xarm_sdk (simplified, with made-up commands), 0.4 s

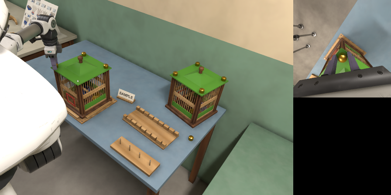R 625 534 247, 0 0 -100, 66 76 0, 33. Base. Camera 100 -441 889, 63 46 -63, 63 -77 7
arm.set_servo_cartesian([625.1, 533.7, 247.0, 180.0, -0.1, 139.1])
arm.set_gripper_position(255)
base.move(0.0, 0.0, 0.0)

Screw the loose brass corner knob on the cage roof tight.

arm.set_servo_cartesian([626.1, 533.3, 246.1, 179.8, 0.2, 163.6])
arm.set_gripper_position(110)
base.move(0.1, -0.1, 0.0)
